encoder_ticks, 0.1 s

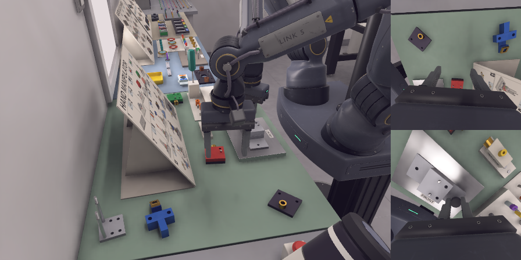R joints -13 38 31 118 -45 52 -150, 327 -11 830, 0 0 -100, 71 -70 0, 23. L joints 8 22 13 98 -28 64 -80, 458 244 907, 0 0 -100, 99 -12 0, 72. Torso joints 429. Base. Camera 587 753 1323, -10 -82 -56, -99 14 -4
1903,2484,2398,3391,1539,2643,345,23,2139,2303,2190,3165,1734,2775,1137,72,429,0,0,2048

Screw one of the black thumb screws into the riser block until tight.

1901,2489,2394,3393,1533,2637,350,0,2139,2303,2190,3165,1734,2775,1137,72,429,0,0,2048
